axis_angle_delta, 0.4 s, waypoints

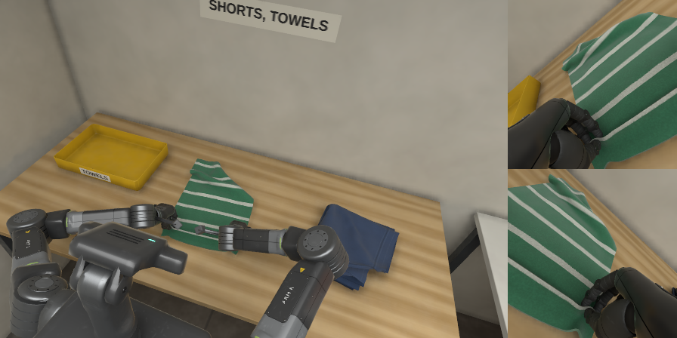R 516 -16 20, 3 0 -100, 99 13 3, 0, tips 16 47 121, 26 59 125, 4 59 125, -13 54 122, -27 55 109. L 485 226 20, 3 1 -100, -99 -13 -3, 0, tips 17 -46 121, 25 -60 125, 4 -58 125, -12 -54 122, -27 -56 109. Base. Camera -97 -243 1010, 70 21 -69, 35 -93 8

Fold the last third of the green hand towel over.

right position: -0.1 0.0 2.0; rotation: 0.41 -0.91 -0.04 0.5; thumb: 0.4 2.7 -1.7; index: -0.6 -2.0 -0.9; middle: 0.1 -1.1 -0.5; ring: 0.0 0.0 0.0; little: 0.0 0.0 0.0
left position: -0.2 0.0 1.9; rotation: -0.33 -0.94 0.01 0.7; thumb: 0.4 -2.7 -1.6; index: -0.5 2.1 -0.9; middle: 0.1 1.0 -0.4; ring: 0.0 0.0 0.0; little: 0.0 0.0 0.0
base: 0.0 0.0 0.0
